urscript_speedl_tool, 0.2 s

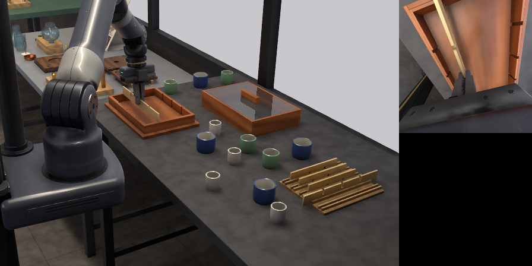R -184 723 1716, 7 99 -13, 85 0 53, 4. Base. Camera 790, 1 44 90, 100 -3 0

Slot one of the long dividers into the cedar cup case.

speedl(in_tool([0.003, -0.010, 0.010, 0.00, 0.00, 0.00]), a=5)
rq_move(255)
set_base([0.000, 0.000, 0.00])
